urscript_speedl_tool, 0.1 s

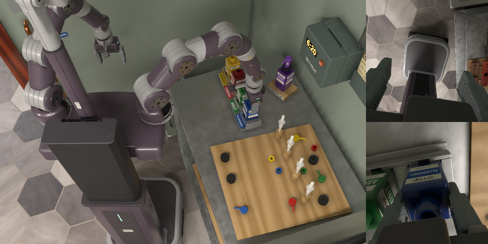R 188 1390 971, 1 100 0, 25 0 -97, 56. L -410 1268 1157, 0 100 0, 100 0 -3, 94. Base. Camera 1511, -7 84 54, 100 8 0

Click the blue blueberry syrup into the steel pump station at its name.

speedl(in_tool([0.013, 0.006, -0.026, 0.00, 0.00, 0.00]), a=5) # right
rq_move(131) # right
speedl(in_tool([0.002, 0.006, 0.001, 0.00, 0.00, 0.00]), a=5) # left
rq_move(0) # left
set_base([0.000, 0.000, 0.00])
